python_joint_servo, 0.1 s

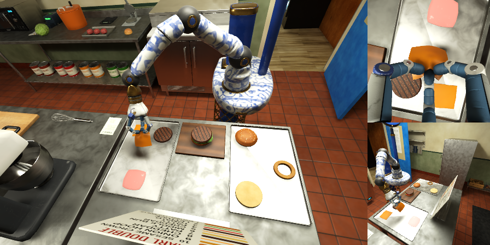R joints 64 43 13 82 22 47 37, 471 -427 123, 44 9 -89, -24 -95 -22, 8, tips 0 -17 133, 15 9 132, 1 0 132. Torso joints 579. Base. Camera 912 -71 755, -62 -20 -75, -19 98 -10
arm.servo_j([1.126, 0.754, 0.220, 1.435, 0.392, 0.820, 0.641])
arm.gripper.move(0.008)
arm.move_thumb(0.000, -0.017, 0.133)
arm.move_index(0.015, 0.009, 0.132)
arm.move_middle(0.001, 0.000, 0.132)
torso.move(0.579)
base.move(0.000, 0.000, 0.000)

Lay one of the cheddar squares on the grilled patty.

arm.servo_j([1.127, 0.616, 0.247, 1.654, 0.430, 0.740, 0.628])
arm.gripper.move(0.000)
arm.move_thumb(0.000, -0.011, 0.129)
arm.move_index(0.008, 0.005, 0.127)
arm.move_middle(0.008, -0.005, 0.126)
